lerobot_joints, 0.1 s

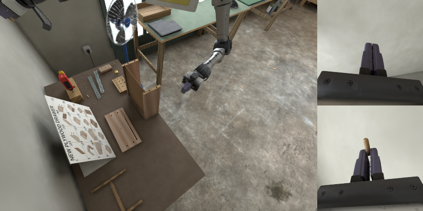R joints 70 51 -53 92 8 -111 71, 610 -508 1410, 32 -85 -43, 92 38 -7, 6. L joints -3 25 -16 110 40 -10 -16, 517 198 1120, 90 -43 0, 43 90 0, 0. Torso joints 582. Base. Camera 1007 170 1700, -52 -10 -85, -27 96 5
{"right_j1.pos": 70.5, "right_j2.pos": 51.1, "right_j3.pos": -53.4, "right_j4.pos": 91.9, "right_j5.pos": 7.8, "right_j6.pos": -111.0, "right_j7.pos": 71.1, "right_grip.pos": 7, "left_j1.pos": -2.7, "left_j2.pos": 24.8, "left_j3.pos": -15.7, "left_j4.pos": 110.2, "left_j5.pos": 40.2, "left_j6.pos": -10.0, "left_j7.pos": -16.4, "left_grip.pos": 0, "t1.pos": 582.4, "forward.pos": 0.0, "left.pos": 0.0, "turn_left.pos": 0.0}

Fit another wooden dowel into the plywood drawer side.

{"right_j1.pos": 70.5, "right_j2.pos": 47.2, "right_j3.pos": -56.3, "right_j4.pos": 95.1, "right_j5.pos": -0.1, "right_j6.pos": -111.6, "right_j7.pos": 74.2, "right_grip.pos": 0, "left_j1.pos": -2.7, "left_j2.pos": 24.9, "left_j3.pos": -15.7, "left_j4.pos": 110.2, "left_j5.pos": 40.2, "left_j6.pos": -10.1, "left_j7.pos": -16.4, "left_grip.pos": 5, "t1.pos": 582.2, "forward.pos": 0.0, "left.pos": 0.0, "turn_left.pos": 0.0}
